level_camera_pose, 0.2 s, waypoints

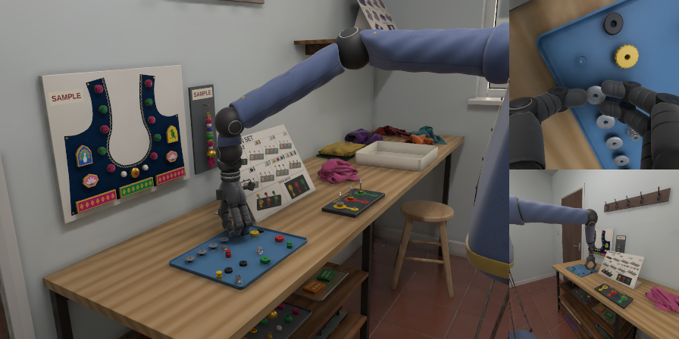R -87 565 1319, 0 100 0, 51 0 -86, 16, tips 0 -20 159, 15 18 160, -15 18 160. Camera 581, -1 26 96, 100 4 0
R478641580500600500551500414016t500500500i500500500m500500500

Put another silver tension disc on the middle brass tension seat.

Rt500500499i500500499m500499499
